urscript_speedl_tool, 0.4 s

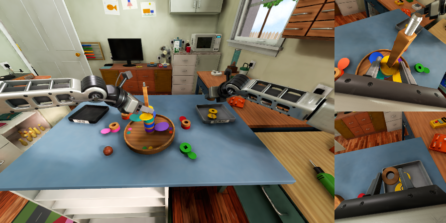R 243 295 546, -6 64 77, 100 0 8, 45. L -88 273 401, 58 65 50, 65 0 -76, 49. Base. Head 8 36. Camera 429, 0 59 81, 100 0 0

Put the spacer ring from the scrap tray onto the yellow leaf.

speedl(in_tool([0.036, -0.168, -0.105, 0.13, 0.00, -0.12]), a=5) # right
rq_move(169) # right
speedl(in_tool([-0.025, 0.000, 0.022, 0.02, 0.00, -0.01]), a=5) # left
rq_move(118) # left
set_base([0.000, 0.000, 0.000])
set_head([0.00, 0.00])
